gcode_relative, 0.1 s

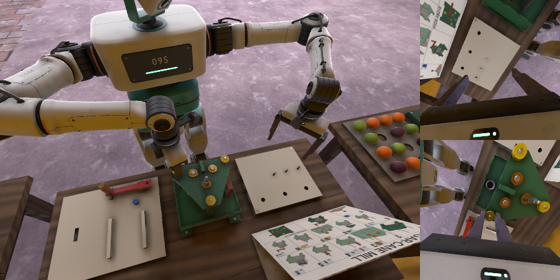R 389 -43 205, 0 0 -100, 99 16 0, 29. L 426 371 189, 0 0 -100, -85 -53 0, 128. Base. Camera 688 -46 760, -54 22 -81, 35 94 2

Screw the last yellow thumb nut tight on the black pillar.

T1 G91 G1 X0.0 Y0.0 Z0.0 A0.0 B0.0 C-0.2 S38.7
